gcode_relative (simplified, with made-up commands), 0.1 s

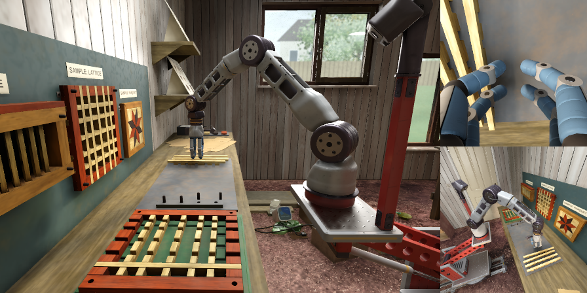R 779 -378 927, -1 0 -100, 4 100 0, 18, tips 19 -17 147, 18 17 147, -18 17 146, -18 -17 147. Camera 657 808 1245, 1 -97 -23, -100 -1 0

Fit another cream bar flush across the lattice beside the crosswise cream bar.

G91 G1 X0.5 Y-12.7 Z0.2 A0.0 B0.0 C0.0 S17.4
